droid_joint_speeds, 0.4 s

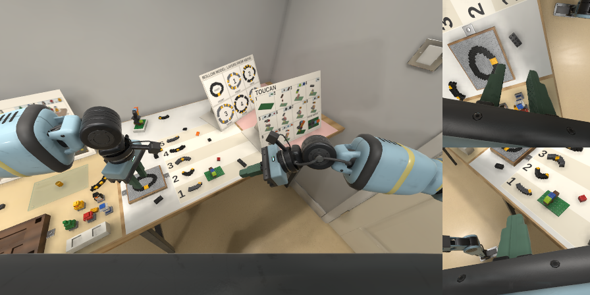R joints 88 54 -87 119 -83 36 -30, 418 -72 169, 9 79 -61, 99 -12 0, 0. L joints 103 57 -91 122 85 -87 -29, 401 252 161, -1 1 -100, -100 6 1, 30. Torso joints 470. Base. Head 0 48. Camera 150 -1 587, 67 0 -74, 0 -100 0

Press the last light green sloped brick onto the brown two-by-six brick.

[0.00, 0.00, 0.00, 0.00, 0.00, 0.00, 0.01, 1.00, 0.00, 0.00, 0.00, 0.00, 0.00, 0.00, 0.00, 0.72, 0.000, 0.014, 0.059, 0.059, 0.00, 0.00]
